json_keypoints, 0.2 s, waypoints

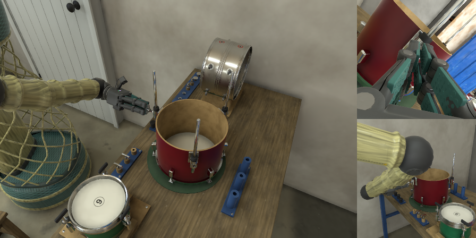R 781 -285 938, 87 -49 -1, -44 -79 43, 5. Base. Camera 904 -972 1556, 2 71 -70, 100 0 2
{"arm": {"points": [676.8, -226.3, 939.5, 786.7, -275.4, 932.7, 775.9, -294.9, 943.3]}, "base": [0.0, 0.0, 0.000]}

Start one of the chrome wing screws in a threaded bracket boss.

{"arm": {"points": [676.0, -225.4, 937.4, 785.0, -276.3, 931.9, 776.3, -292.1, 940.5]}, "base": [-0.2, 0.0, -0.001]}
